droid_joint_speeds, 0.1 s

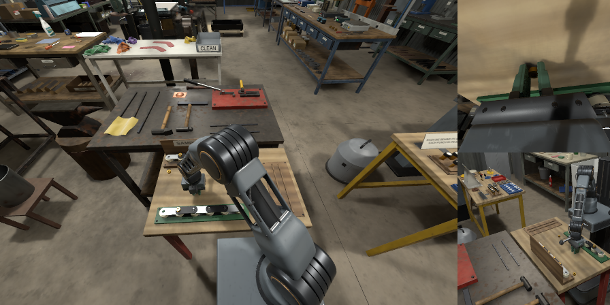R joints -40 43 103 0 34 40, 409 296 21, 0 0 -100, 0 -100 0, 16. Torso joints 518. Base. Camera 19 164 724, 66 -3 -75, -5 -100 0

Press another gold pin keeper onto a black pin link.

[0.00, -0.50, 0.05, 0.00, 0.45, 0.00, 0.91, 0.001, 0.000, 0.000, 0.00]
